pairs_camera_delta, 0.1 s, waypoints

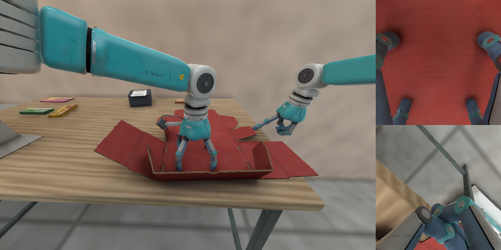R 340 33 525, -13 82 56, -5 56 -83, 0, tips 0 25 79, -12 0 93, 0 -1 107, -93 0 111. L 20 90 411, 1 88 47, -73 -31 60, 113, tips 0 63 123, 63 0 123, 0 -63 123, -63 0 123. Base. Head -2 28. Camera 1066, 0 -88 -47

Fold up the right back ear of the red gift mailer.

R: position x=-16 y=-8 z=-6 rotation rx=-2.4 ry=-0.8 rz=+2.5 thumb thumb_x=+0 thumb_y=-1 thumb_z=+5 index index_x=-6 index_y=+0 index_z=-12 middle middle_x=+0 middle_y=-9 middle_z=-9 ring ring_x=-8 ring_y=+0 ring_z=-8 | L: position x=-2 y=+11 z=+6 rotation rx=+0.3 ry=+0.1 rz=+0.1 grip=-2 thumb thumb_x=+0 thumb_y=-1 thumb_z=+0 index index_x=-13 index_y=+0 index_z=+2 middle middle_x=+0 middle_y=+0 middle_z=+1 ring ring_x=+6 ring_y=+0 ring_z=+1 | base forward=+1 left=+0 turn_left=-0.1 | head pan=+0.3 tilt=+0.0
